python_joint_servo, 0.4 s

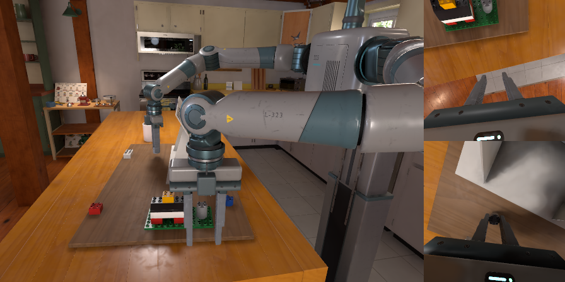R joints 91 32 -120 68 -77 63 21, 726 -308 1016, 0 0 -100, -20 98 0, 30. L joints 77 55 -84 93 82 -86 -59, 625 396 1080, 0 0 -100, -99 11 0, 46. Torso joints 915. Base. Camera 702 809 1430, -20 -93 -32, -98 20 3
right.servo_j([1.596, 0.566, -2.100, 1.194, -1.344, 1.099, 0.364])
right.gripper.move(0.030)
left.servo_j([1.337, 0.969, -1.459, 1.626, 1.429, -1.494, -1.025])
left.gripper.move(0.046)
torso.move(0.915)
base.move(0.000, 0.000, 0.000)

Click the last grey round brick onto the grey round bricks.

right.servo_j([1.618, 0.373, -2.064, 1.144, -1.317, 1.159, 0.502])
right.gripper.move(0.020)
left.servo_j([1.333, 0.968, -1.460, 1.624, 1.427, -1.490, -1.025])
torso.move(0.917)
